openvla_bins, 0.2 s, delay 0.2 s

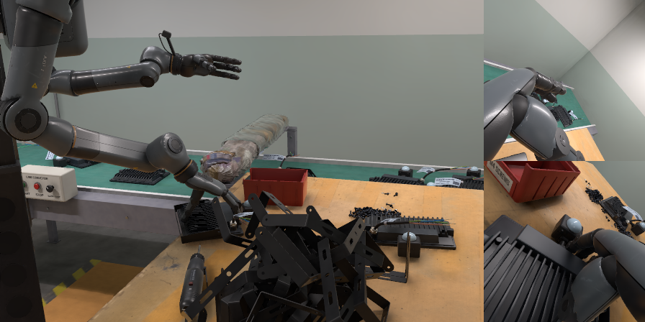R -73 146 1448, 4 95 29, 99 -7 8, 96, tips 16 -27 115, 29 107 122, 6 109 124, -18 109 120. L -50 -277 1663, 80 30 -52, -59 19 -79, 96, tips 17 13 122, 29 -106 123, 6 -107 125, -18 -107 121. Camera 591, -4 -95 -30

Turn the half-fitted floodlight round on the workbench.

137 129 125 129 151 135 255 128 128 128 129 128 128 128 128 128 128 128 128 128 128 128 128 128 128 255 128 128 128 128 128 128 128 128 128 128 128 128
